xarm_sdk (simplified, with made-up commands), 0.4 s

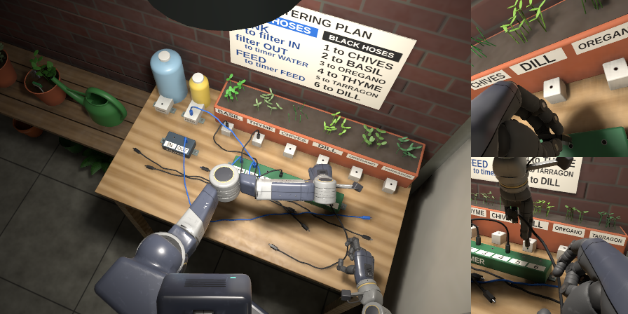R 472 -165 967, 17 65 -74, 88 24 41, 26, tips 17 19 107, 16 76 107, 6 43 74, -10 40 66, -21 39 60. L 639 8 958, 3 -12 -99, -82 -58 4, 0, tips 15 -38 124, 24 -54 125, 6 -49 125, -10 -42 60, -22 -40 55. Base. Camera 25 -100 2372, 33 27 -91, 61 -79 -2
right.set_servo_cartesian([472.1, -165.2, 966.7, 150.9, -31.7, 121.7])
right.set_gripper_position(229)
right.move_thumb(16.6, 18.6, 106.5)
right.move_index(16.3, 75.5, 107.5)
right.move_middle(6.3, 43.3, 74.3)
right.move_ring(-9.8, 40.0, 65.8)
right.move_little(-21.0, 38.8, 59.7)
left.set_servo_cartesian([639.2, 7.8, 957.9, 177.5, -6.7, -54.5])
left.set_gripper_position(0)
left.move_thumb(14.6, -38.2, 124.1)
left.move_index(24.1, -54.4, 125.3)
left.move_middle(6.3, -49.2, 124.8)
left.move_ring(-9.7, -41.9, 60.3)
left.move_little(-21.7, -40.3, 54.8)
base.move(0.0, 0.0, 0.0)

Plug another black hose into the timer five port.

right.set_servo_cartesian([470.5, -164.3, 962.1, 150.4, -31.2, 122.0])
right.move_thumb(15.6, 19.0, 106.9)
right.move_index(16.2, 74.7, 107.4)
right.move_middle(6.3, 43.3, 74.4)
right.move_ring(-9.9, 40.9, 65.2)
right.move_little(-21.6, 38.7, 59.8)
left.set_servo_cartesian([640.1, 9.1, 944.7, 177.7, -6.4, -54.1])
left.move_thumb(15.2, -41.8, 123.1)
left.move_index(23.7, -52.1, 124.6)
left.move_middle(6.1, -48.0, 124.3)
left.move_little(-21.5, -40.3, 54.9)
base.move(-0.2, 0.1, 0.0)
